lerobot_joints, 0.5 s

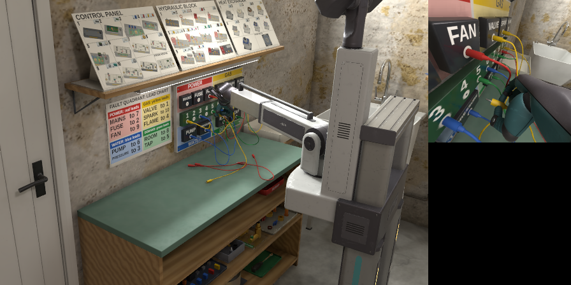R joints 25 92 209 -26 -61 87, 766 -397 229, 45 4 -89, -9 -99 -10, 0, tips 18 36 104, 19 59 104, 7 33 75, -8 30 68, -17 31 61. Torso joints 688. Base. Camera -442 1657 1027, 48 -80 -37, -85 -52 2
{"j1.pos": 25.2, "j2.pos": 92.0, "j3.pos": 209.2, "j4.pos": -25.7, "j5.pos": -60.8, "j6.pos": 86.6, "grip.pos": 0, "thumb_x.pos": 18.0, "thumb_y.pos": 35.6, "thumb_z.pos": 104.4, "index_x.pos": 19.2, "index_y.pos": 58.5, "index_z.pos": 103.8, "middle_x.pos": 7.2, "middle_y.pos": 33.0, "middle_z.pos": 75.3, "ring_x.pos": -7.9, "ring_y.pos": 29.6, "ring_z.pos": 68.1, "little_x.pos": -17.4, "little_y.pos": 31.0, "little_z.pos": 60.9, "t1.pos": 687.6, "forward.pos": 0.0, "left.pos": 0.0, "turn_left.pos": 0.0}

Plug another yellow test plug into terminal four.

{"j1.pos": 24.2, "j2.pos": 91.0, "j3.pos": 238.4, "j4.pos": -26.6, "j5.pos": -60.1, "j6.pos": 88.4, "grip.pos": 0, "thumb_x.pos": 17.5, "thumb_y.pos": 39.7, "thumb_z.pos": 102.6, "index_x.pos": 19.2, "index_y.pos": 54.7, "index_z.pos": 102.2, "middle_x.pos": 7.2, "middle_y.pos": 32.5, "middle_z.pos": 71.2, "ring_x.pos": -7.9, "ring_y.pos": 29.5, "ring_z.pos": 64.0, "little_x.pos": -16.3, "little_y.pos": 30.9, "little_z.pos": 59.0, "t1.pos": 687.7, "forward.pos": 0.0, "left.pos": 0.0, "turn_left.pos": 0.0}
